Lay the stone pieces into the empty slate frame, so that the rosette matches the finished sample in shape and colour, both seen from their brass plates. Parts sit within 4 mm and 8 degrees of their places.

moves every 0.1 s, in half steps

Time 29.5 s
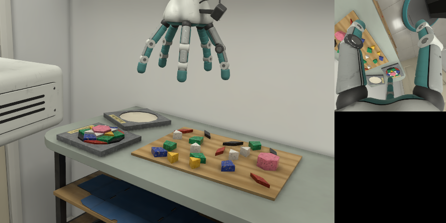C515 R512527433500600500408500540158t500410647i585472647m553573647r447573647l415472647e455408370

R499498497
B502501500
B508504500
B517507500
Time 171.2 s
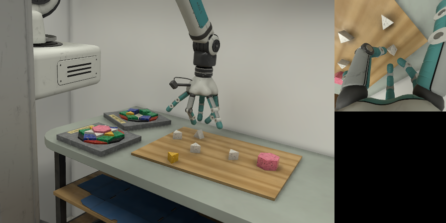C515 R536586532500600500572500570038t500473647i612463629m516522647r484522647l388464630e486451476

R512548509
R504546501
R499536497
R499524497t500502500m499499500r501498500
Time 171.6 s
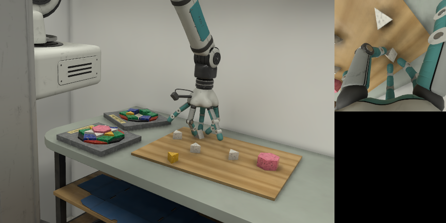C515 R537595533500600500572500570038t500473647i612463629m516522647r484522647l388464630e489460479

R498514499t500505500m497496500r503496500
R500506500
Rt500505500m497496500r504496500
R499498497t500505500m497496500r504495500
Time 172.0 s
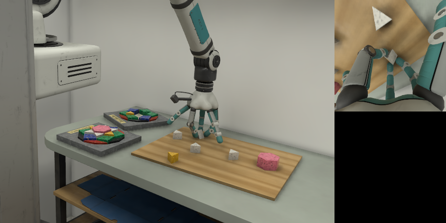C515 R537597533500600500572500570027t500479647i612463629m513518647r487518647l388464630e489461479

Rt500505500m497496500
Rt500500499m499500500
Rt500503498i500500501m498497498r502497498
Rt500507496i498501502m496495496r504494496l505501504
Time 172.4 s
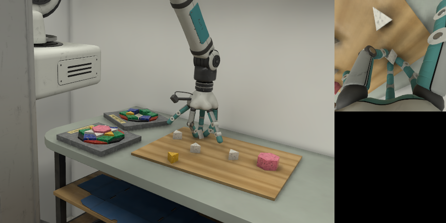C515 R537597533500600500572500570025t500479647i613463629m513517647r489516648l388464630e489461479

Ri494502505l506502505
Rt500506497i494502505m497496498r502496497l506502505
Ri494502505l506502505
Ri494502505l506502505
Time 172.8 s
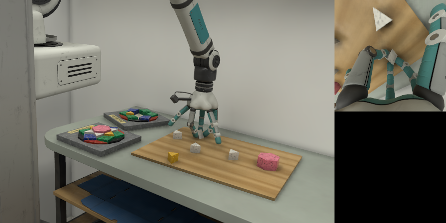C515 R537597533500600500572500570024t500480646i607465634m512517647r489515646l394466635e489461479

Rt500505498i494502505m498496498l506502504
Ri494502504l506502504
R501494498i494502504l506502504
R499492497i494502504l506502504
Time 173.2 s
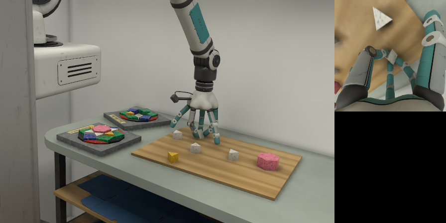C515 R537596533500600500572500570024t500480646i599468640m512517647r489515646l402468640e489461479

R499490497500502500500i494502504r503497499l505502503
R498488499500510500500
R500486500500518500500t500506497m497495497l503501501
R498484499500526500500r502496498l502501501
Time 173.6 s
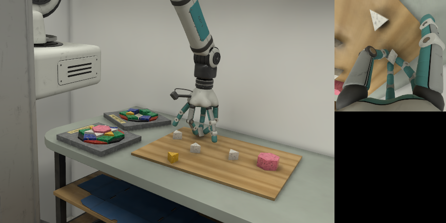C515 R537594533500600500578500562023t500480646i594469643m513516647r489515647l407470643e489460479

R497484501500532500500i499500500l502500501
R496486505500534500500i498501501l502500501
R496488511500534500500t500506497r503496497
R494492515500534500500t500507497i497501501m496494497l502501501
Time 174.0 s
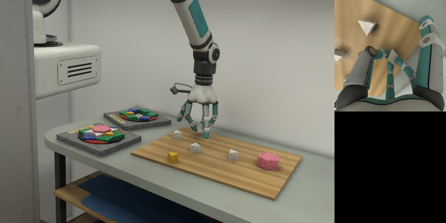C515 R536592535500600500590500543023t500480646i593470644m513516646r489515646l408470644e488458479

R491496516500534500500l502501501
R491500516502534501500i497501501
R492502514503536499500
R496506511501536498500
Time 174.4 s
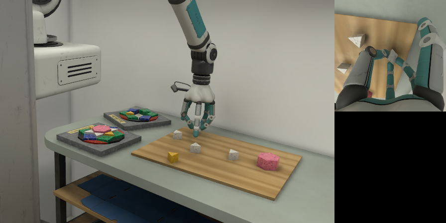C515 R534592539500600500599500514023t500481646i589471645m513516646r489515646l410471645e487460480

R498508506500534500500
R497508501500534500500
R499508497500534500500
R499508497500534500500
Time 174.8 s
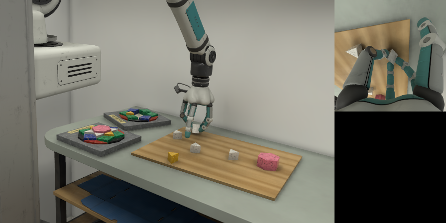C515 R534594539500600500599500488023t500481646i589471645m513516646r489515646l410471645e487462481

R501508498500534500500
R501504498502528501500
R499502497502520501500
R499504497500512500500
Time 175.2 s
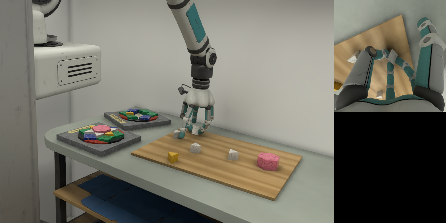C515 R534596539500600500595500469023t500481646i589471645m513516646r489515646l410471645e487463482

R498506499t500505497m497495497r502497498
Rt500502499m499498499r501499499
Rt500499500m500501500r500501500
hold
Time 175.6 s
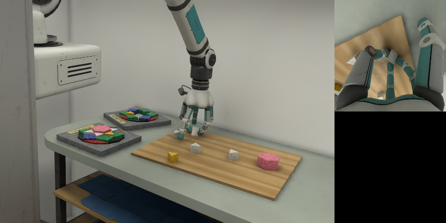C515 R534597540500600500595500469025t500479647i589471645m513517647r489516646l410471645e487464482

Rt500499500m501501500r499501500
Rt500499500m501501500r499501500
Rt500497500m502502500r498503500
Rt500495500i508497496m503504500r496505500l492498496
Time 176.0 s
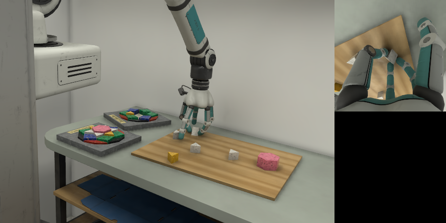C515 R534597540500600500595500469028t500478647i589471645m514518647r488517646l410471645e487464482

Ri513496492m502503500l487496492
Rt500497500i513496492l487496492
Ri513496491m500501500l487496491
R501496498l490497493
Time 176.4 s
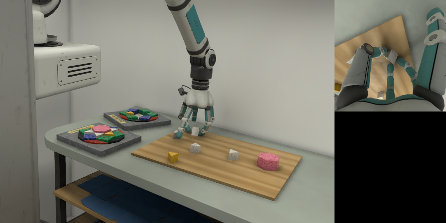C515 R534597540500600500595500469037t500473647i604466636m516521647r485522646l395466635e487464482

R501492498i507497495l492497494
R499480497i506498496l494498495
R499468497i505498496
R499456497
